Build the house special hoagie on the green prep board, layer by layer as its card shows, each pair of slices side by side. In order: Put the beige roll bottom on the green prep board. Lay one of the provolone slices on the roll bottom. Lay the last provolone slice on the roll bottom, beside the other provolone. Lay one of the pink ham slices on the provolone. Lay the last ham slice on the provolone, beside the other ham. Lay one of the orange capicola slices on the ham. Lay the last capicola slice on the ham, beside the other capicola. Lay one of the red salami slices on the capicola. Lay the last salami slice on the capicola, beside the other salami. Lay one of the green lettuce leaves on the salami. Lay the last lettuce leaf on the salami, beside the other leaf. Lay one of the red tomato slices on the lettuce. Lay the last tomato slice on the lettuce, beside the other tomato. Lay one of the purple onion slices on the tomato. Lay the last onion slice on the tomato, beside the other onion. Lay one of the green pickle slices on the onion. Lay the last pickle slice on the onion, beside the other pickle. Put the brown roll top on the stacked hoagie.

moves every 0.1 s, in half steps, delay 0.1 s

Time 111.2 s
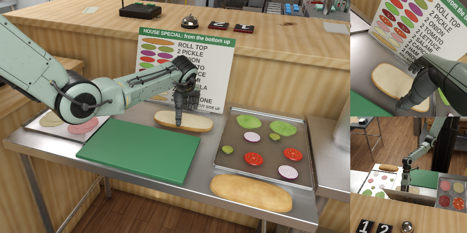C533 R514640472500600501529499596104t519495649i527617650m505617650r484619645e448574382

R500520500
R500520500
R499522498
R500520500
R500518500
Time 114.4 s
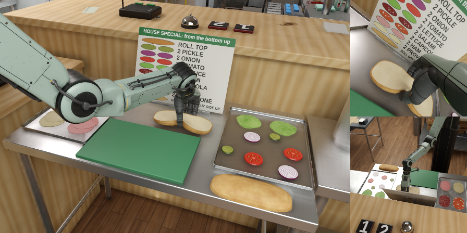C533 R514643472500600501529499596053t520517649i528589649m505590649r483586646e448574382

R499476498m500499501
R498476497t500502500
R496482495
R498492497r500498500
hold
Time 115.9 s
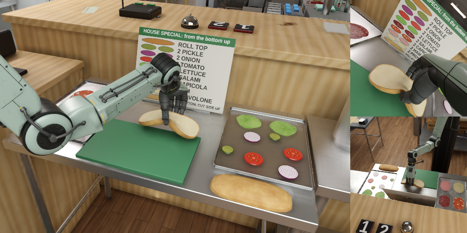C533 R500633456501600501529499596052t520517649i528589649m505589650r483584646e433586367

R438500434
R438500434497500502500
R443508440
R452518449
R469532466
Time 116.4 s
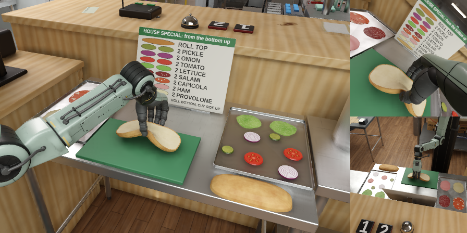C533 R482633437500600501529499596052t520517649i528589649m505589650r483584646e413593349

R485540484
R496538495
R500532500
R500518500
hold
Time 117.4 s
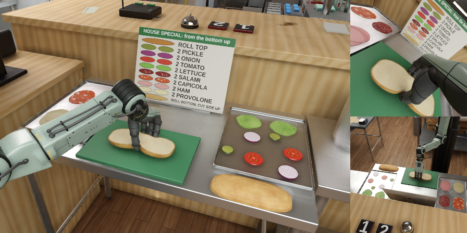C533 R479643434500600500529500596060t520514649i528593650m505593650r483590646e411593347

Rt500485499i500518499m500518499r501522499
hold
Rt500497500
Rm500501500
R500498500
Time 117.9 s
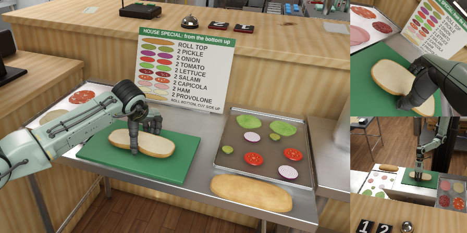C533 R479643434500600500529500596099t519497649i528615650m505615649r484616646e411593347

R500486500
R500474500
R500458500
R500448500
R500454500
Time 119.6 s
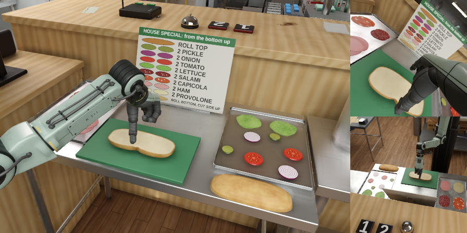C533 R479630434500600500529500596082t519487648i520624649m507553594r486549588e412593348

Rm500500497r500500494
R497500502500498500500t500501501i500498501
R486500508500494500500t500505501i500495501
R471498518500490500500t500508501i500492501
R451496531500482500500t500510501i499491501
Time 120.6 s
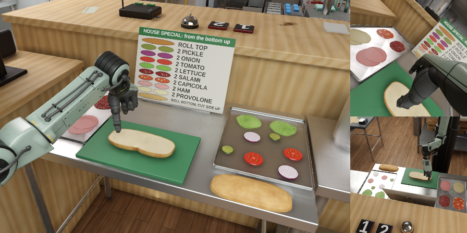C533 R459629446500600500504500600058t519501649i519605650m508553589r486548580e412593350

R417500552501468502500t500509500i500490500
R415502554501470502500t500509500i500489500
R415504554501470502500t500509500i500489500
R417508552501468502500t500509500i500495500
R417510552501468502500t500510500i500496500
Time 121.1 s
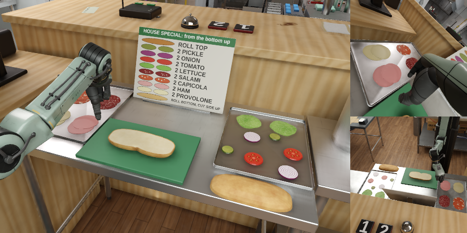C533 R436629461501600499475501597037t519514649i519589650m508553589r486548580e412592357

R415510554501468502500t500510500
R415510554501468502500t500501499i500495499
R418512554501470502500t501504499i501492499m500500498r500500497
R423512550501470502500t500503500i500499500m500500501r501500500
R429510545502472503500t500503500i500499500m500500501r500500501
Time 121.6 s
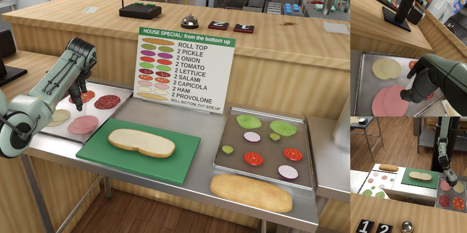C533 R410633476501600499444501583023t520525648i520581650m508552588r486548578e412588373

R444508536502480503500t500502500i500504500r500500502
R463506524501486502500t500501500i500502500
R483502511
hold
hold
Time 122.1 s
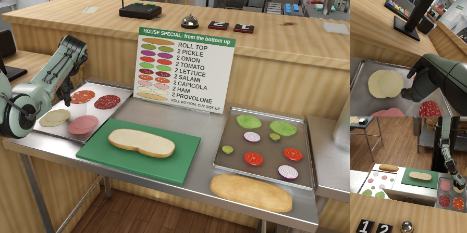C533 R399635483500600500433501574022t520528649i520584650m508553589r486548580e411586380

hold
R497512500
R493526498
R492540496
R493548495
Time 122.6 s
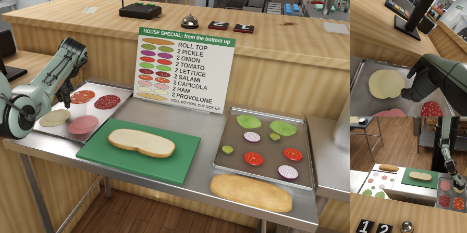C533 R399637483500600500433500574022t520528649i520584650m508553589r486548580e410586379

R495542497
R499528498
R500514500
Ri499501500
hold
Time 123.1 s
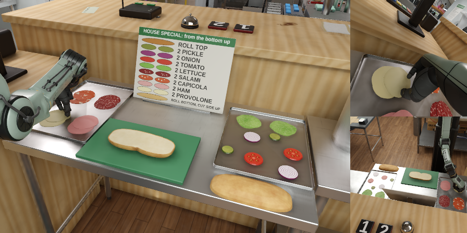C533 R397646482500600500433500574022t520527649i520584650m508553589r486548580e410586378

hold
Rt500504500i500498500
Rt500505500i500497500
Ri500496500
Rt500502500i500496500
Rt499501500i500495500
hold
Ri501494500
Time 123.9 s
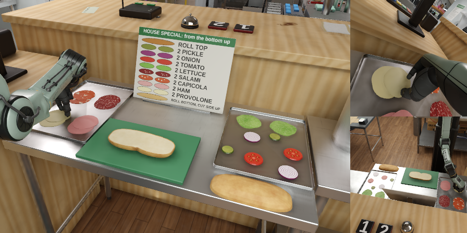C533 R397646483500600500433500574020t520528649i520582650m508552589r486548580e410586378

Ri501494500
Ri501493500
Rt500507499i500494499r500500499
Rt501512498i501489497m500500497r500500497
R502510496t501515497i502485496m500500496r500500496
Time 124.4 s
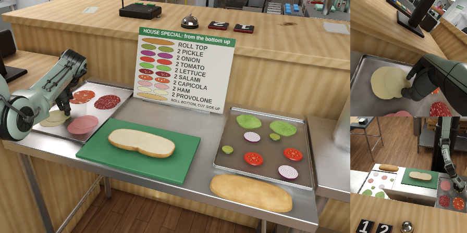C533 R397646483500600501433499574015t519531649i520578651m508552589r486548579e410586378

Rm500500496r500500496
Rt501509498m500500496r500500497
Rt501507499m500500496r500500497
Ri500497499m500500496r500501497
Rt501506499i501496499m500500496r500501497
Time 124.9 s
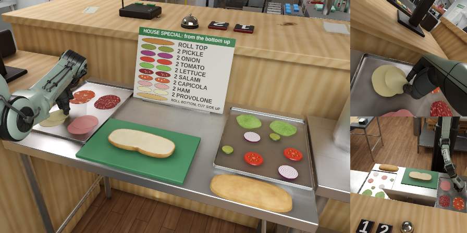C533 R398646482500600500433500574000t519541647i522565648m508553582r486549573e410586378

R499498498t501507498m500500496r500501497
R497484500i500496499m500500497r500501497
R500464500m500501497r500501497
R503442500t501506499r500501498
R509434495i501495499r500501498
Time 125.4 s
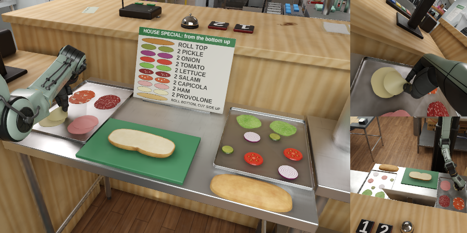C533 R398639482500600500433500574000t519543647i522565648m508554576r486551568e410587378

R520434490r500501499
R525446486t501507498i501494498
R521464488t501508498i501494498
R514480492
R508492497
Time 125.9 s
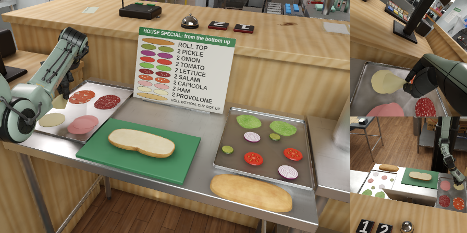C533 R402626480500600501433500574000t519543647i523564648m508554576r486552567e411587377

Ri501493498
hold
hold
R515498490500502500500t501509498
R534498481500508500500i501493498
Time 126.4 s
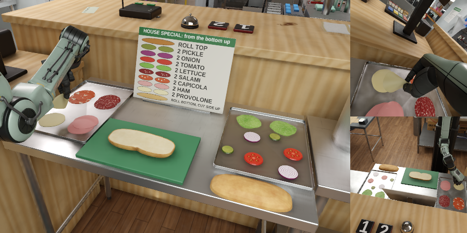C533 R403626479500600500433500574000t519543648i523564649m508554576r486552567e412587378

R557496468500512500500
R577496455500516500500t501509497i501491497
R587496449500520500500t501510497
R592496449497520500500
R593496450497520500500t502510497
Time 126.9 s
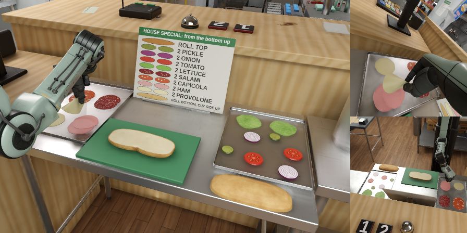C533 R422625468500600501445499583000t519544648i522564649m508554576r486552567e414589369

R593496450499520498500
R593496447499520498500
R593496447499520498500
R593496447499520498500
R593496447499520498500
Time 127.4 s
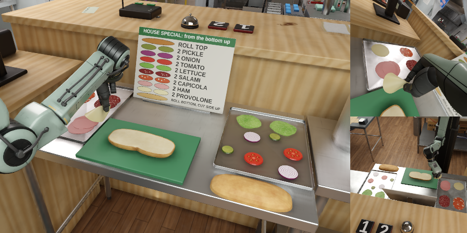C533 R448623454499600501462499592000t518544648i522564649m508554576r486552567e417591361

R592498449499520498500
R593498447499522498500
R592498446497522500500
R591498444496522498500
R591500444498522497500
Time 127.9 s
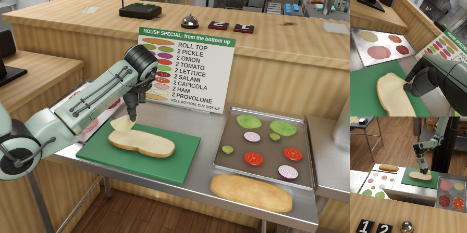C533 R476623438499600500483500599000t518544648i522564649m508554576r486552567e423591356

R588504447499520498500
R572518459499516498500
R556532474499510498500
R537538489499506498500
R520534497
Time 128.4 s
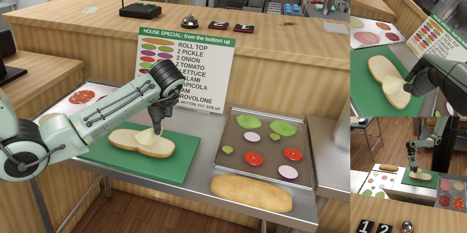C533 R493628428499600500495500600000t518544648i522564649m508554576r486552567e427590355

R508520501
hold
hold
hold
hold
Rt502505499i500497499m500500502r500499502
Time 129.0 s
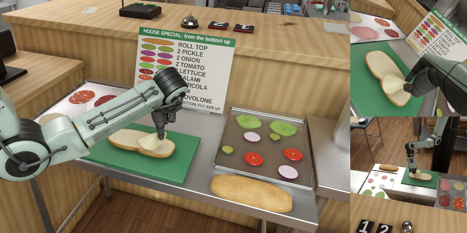C533 R494631428500600500496500600000t518544648i522564649m508554576r486552567e428590355

Rt502495500i499509501m500497505r500497507
Rt502487501i498517501m500499511r500498507
Rt501486501i498518501m500500507r500499507
Ri498511500m500500504r500499507
Ri499503500m500500503
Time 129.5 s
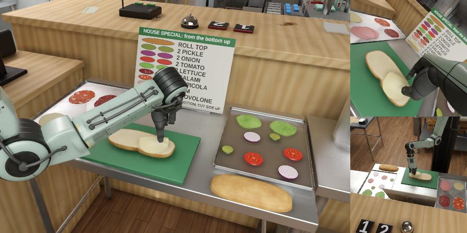C533 R494631428500600500496500600016t519531649i520582650m508552586r486549576e428590355

Rt500499500
Rm500500503
Rm500501502
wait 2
R487490505t500498500i500502500
R471482512
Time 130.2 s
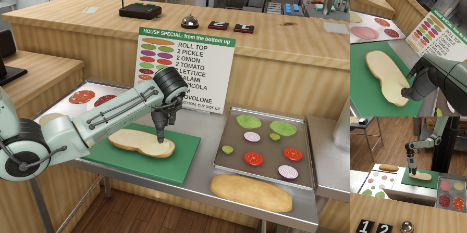C533 R494631428500600500496500600019t519529649i520583650m508553590r486548580e427590355

R448484521500502500500
R427490529500504500500
R411496536500504500500
R408498539500504500500
R407500540501506502500
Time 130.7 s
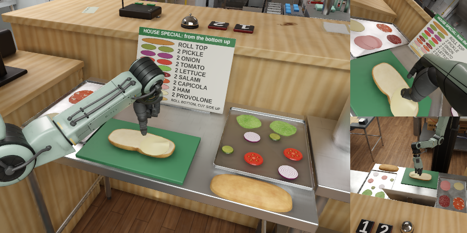C533 R479628435500600500498500600022t519527649i520585650m508553590r486548580e419592353

R406502538501506502500
R406502538501504502500
R407504540501504502500
R408506539501504502500
R407508537501504502500
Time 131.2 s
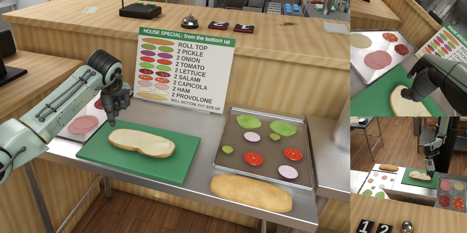C533 R450628447500600499504501600022t519527649i520585650m508553590r486548580e408593347

R406510538501506502500
R407510540
R408510539503504500500
R408510539502504499500
R407512540501504502500
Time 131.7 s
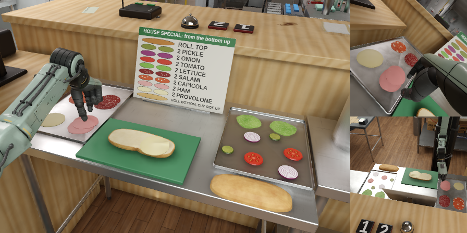C533 R427631457500600500508500600022t519527649i520585650m508553590r486548580e406593346

R408512539501504502500
R411512536501504502500
R419510533501504502500
R438506525501504502500
R460504516
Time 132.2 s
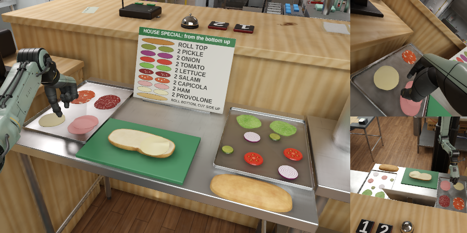C533 R402634467501600500513500599022t519527649i520585650m508553590r486548580e405593352

R480502510
hold
hold
hold
R500512500
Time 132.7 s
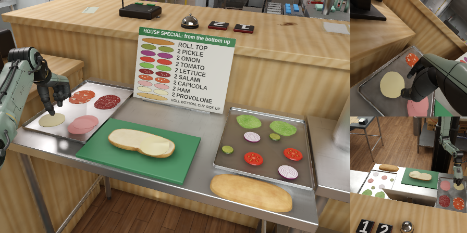C533 R397635469500600500514500599022t519527649i520585650m508553590r486548580e404593354

R498526501
R500540503
R499548506
R500544503
R500530500
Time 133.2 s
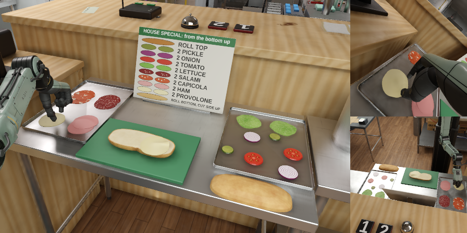C533 R396643470500600500513500599022t519527649i520585650m508553590r486548580e404593354

R500516500
hold
Rt501501500
hold
Rt501503500i500498500
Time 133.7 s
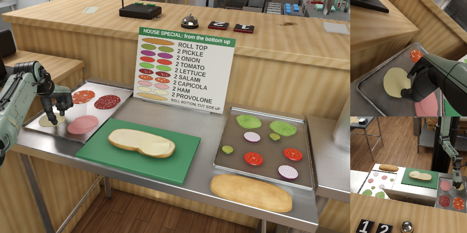C533 R396646471500600500514500599023t519527649i520584650m508553590r486548580e404592355

Rt500506500i500495500
hold
Rt501502500i501494500
Ri501493500
hold
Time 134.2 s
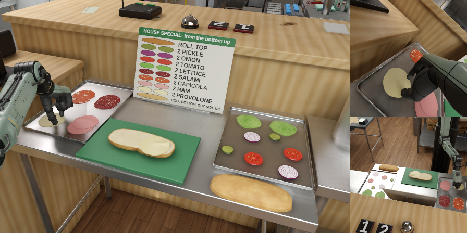C533 R396646471500600500514500599021t519526649i520581651m508553590r486548580e404593355

Ri501492499
Rt501508498i501493498m500500499r500500499
Rt501513498i502490497m500500496r500500497
Rt501516497i502488497r500500496
Rm500500496r500500496
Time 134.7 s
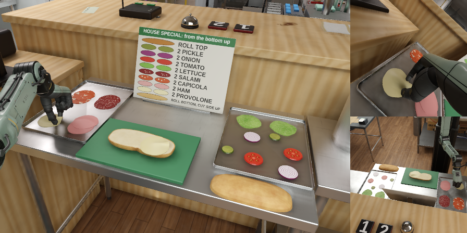C533 R396646470500600500513500599013t519530648i522571649m508553587r486548578e404593354

Rm500500496r500500496
Rt501508498i500497499m500500496r500500497
Rt501507499m500500496r500501497
Ri500498499m500500496r500501497
R500504500t501506499i500498500m500500496r500501497
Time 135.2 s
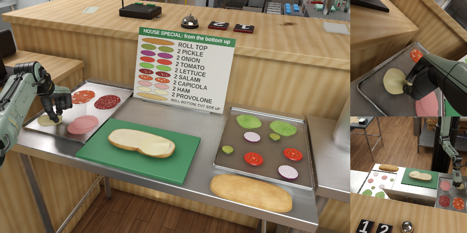C533 R396646470500600500513500599000t519540647i523564647m508553581r486549572e404593354

R500494500i500498500m500500497r500501497
R501476502t501506499i500497500m500501497
R503452500i501496499r500501498
R505436496t501506499i501495499r500502498
R514432492
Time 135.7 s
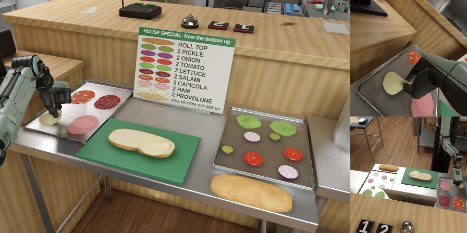C533 R397637470500600500514500599000t520542647i523564648m508554576r486551568e404593354

R523438490t501507498i501494498
R524454489
R521470491i501494498
R512486496
hold
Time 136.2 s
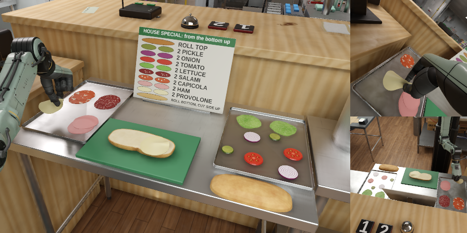C533 R402626468500600500514500599000t520542647i523564648m508554576r486552567e405593354

hold
R515498493
R533496484
R556496474
R575492467
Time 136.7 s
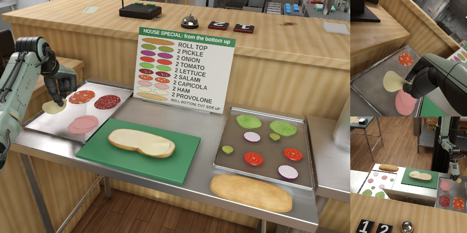C533 R407625465500600500513500599000t520542647i523563648m508554576r486552567e405593353

R586492461
R590492460
R592492459
R591494457
R591494457
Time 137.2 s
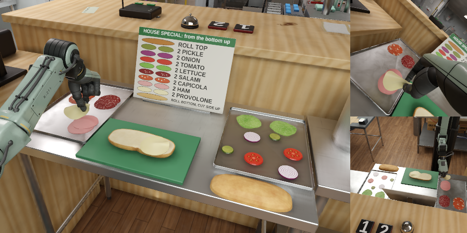C533 R434623453499600501513499599000t520542647i523564648m508554576r486552567e406593346

R592496459
R592496459
R591498457
R588502457
R583508460
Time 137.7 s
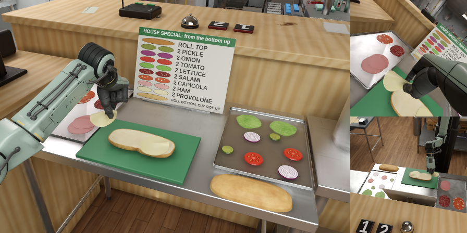C533 R459622441499600501513499599000t520542647i523564648m508554576r486552567e409593347

R566522471
R546536481
R528538491
R516532498
R507518499
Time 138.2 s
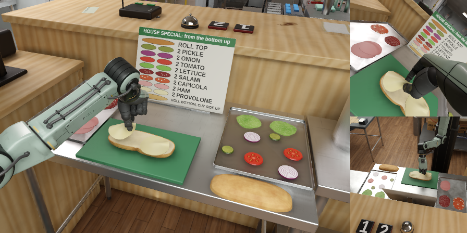C533 R470630436499600500513500599000t520542647i523563648m508554576r486552567e411593348

hold
hold
hold
Rt500506499i500495499m500500501r500500501
Rt500499500i499504500m500499505r500498505
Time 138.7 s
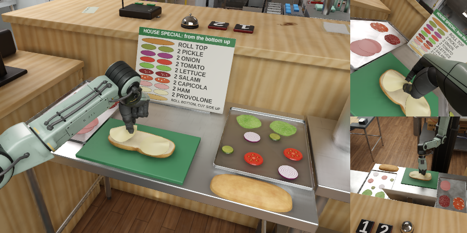C533 R471631436500600500513500599000t520542647i523563649m508554576r486552567e411593348

Rt500491501i498515501m500496507r500497509
Rt500488501i498518501m500499511r500500508
Ri498514501r500499507
hold
Rm499500502
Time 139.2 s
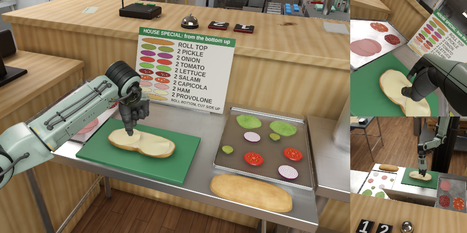C533 R471631436500600500513500599017t519531649i520582650m508552588r487549578e411593348

hold
hold
hold
R491490507500498500500t500498500i500502500
R481480518500494500500
R468484530500486500500
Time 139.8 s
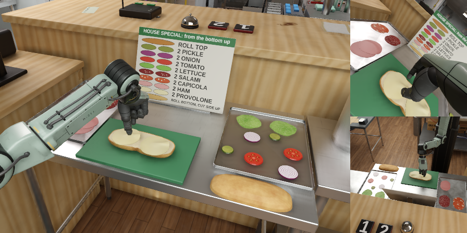C533 R469629438500600500512500599020t519529649i520584650m508552589r487549579e412593348

R456492537500474500500
R452496540500468500500
R452498543500466500500
R450498544501466502500
R450498544500466503500
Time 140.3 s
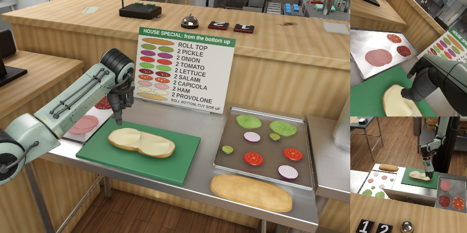C533 R456628449501600500483500598021t519528649i520585650m508552589r487549579e415592355

R450498544500466503500
R450498544501466502500
R450502544501466502500
R448506543501466502500
R449512545500466500500
